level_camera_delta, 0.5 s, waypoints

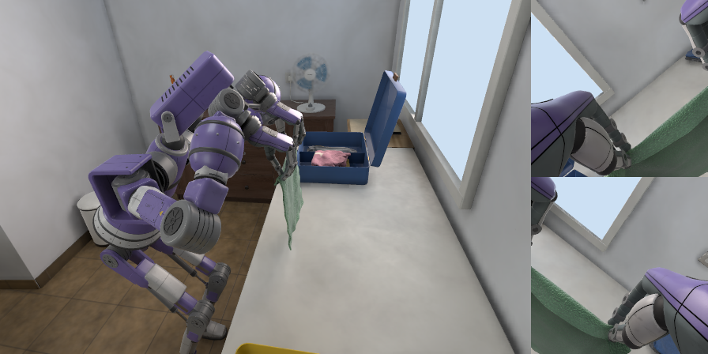R 20 387 706, 12 99 -3, 99 -12 -12, 0, tips 16 40 125, 22 53 126, 2 49 125, -13 47 121. L 57 387 877, 13 99 -3, -94 13 32, 0, tips 14 -36 125, 21 -52 126, 1 -50 125, -13 -47 122. Base. Camera 690, -4 49 87, 100 7 0

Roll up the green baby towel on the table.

R501492500500500500500t504539479i497476489m503490494r500501500 L501493499500500500500t505460479i497525488m503511494r500500500
